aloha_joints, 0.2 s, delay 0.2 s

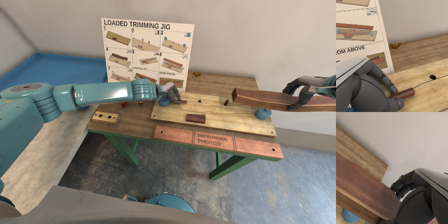R joints 96 74 -88 114 55 -64 57, 542 -368 129, 3 -2 -100, 99 -15 3, 48, tips 15 17 124, 24 83 125, 6 76 125. L joints 74 35 -86 99 32 -42 97, 569 30 23, 1 -58 -81, -100 -3 1, 2, tips 16 -35 123, 16 -60 124, 7 -44 65. Torso joints 235. Base. Camera 170 12 489, 57 10 -82, 17 -99 0
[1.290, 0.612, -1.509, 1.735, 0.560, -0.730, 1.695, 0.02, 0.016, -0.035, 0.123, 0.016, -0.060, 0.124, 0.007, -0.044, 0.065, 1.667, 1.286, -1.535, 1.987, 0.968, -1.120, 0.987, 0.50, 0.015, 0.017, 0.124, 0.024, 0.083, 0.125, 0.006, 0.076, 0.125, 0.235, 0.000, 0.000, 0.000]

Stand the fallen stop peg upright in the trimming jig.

[1.324, 0.606, -1.519, 1.746, 0.593, -0.759, 1.666, 0.00, 0.015, -0.037, 0.123, 0.016, -0.058, 0.124, 0.007, -0.045, 0.065, 1.670, 1.288, -1.533, 1.990, 0.970, -1.122, 0.986, 0.34, 0.018, 0.051, 0.114, 0.022, 0.061, 0.122, 0.007, 0.064, 0.122, 0.235, 0.000, 0.000, 0.000]
